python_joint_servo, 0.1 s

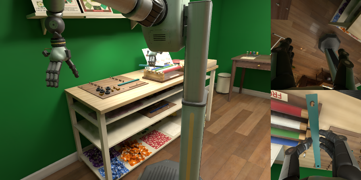R joints 60 97 -82 99 -68 1 7, 326 -605 162, 0 1 -100, 9 100 1, 16, tips 0 -18 144, 23 16 146, 0 16 146, -23 16 146. L joints 130 66 -133 121 -78 10 -130, 427 367 294, 0 0 -100, 0 -100 0, 126, tips 0 76 145, 23 -74 147, 0 -74 147, -23 -74 147. Torso joints 853. Base. Camera -190 939 503, 39 -85 -34, -91 -40 -5
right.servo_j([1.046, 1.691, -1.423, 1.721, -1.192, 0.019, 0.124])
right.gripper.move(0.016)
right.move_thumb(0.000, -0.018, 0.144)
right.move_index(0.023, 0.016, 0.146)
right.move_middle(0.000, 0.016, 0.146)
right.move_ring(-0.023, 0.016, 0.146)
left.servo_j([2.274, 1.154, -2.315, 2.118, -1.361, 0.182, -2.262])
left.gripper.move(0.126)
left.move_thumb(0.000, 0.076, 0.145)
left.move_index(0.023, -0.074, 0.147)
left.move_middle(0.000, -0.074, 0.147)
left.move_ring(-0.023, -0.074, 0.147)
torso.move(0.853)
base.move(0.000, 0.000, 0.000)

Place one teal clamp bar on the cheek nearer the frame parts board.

right.servo_j([1.027, 1.751, -1.451, 1.698, -1.144, 0.055, 0.252])
right.gripper.move(0.001)
right.move_thumb(0.000, 0.004, 0.134)
right.move_index(0.023, 0.005, 0.142)
right.move_middle(0.000, 0.004, 0.142)
right.move_ring(-0.023, 0.004, 0.142)
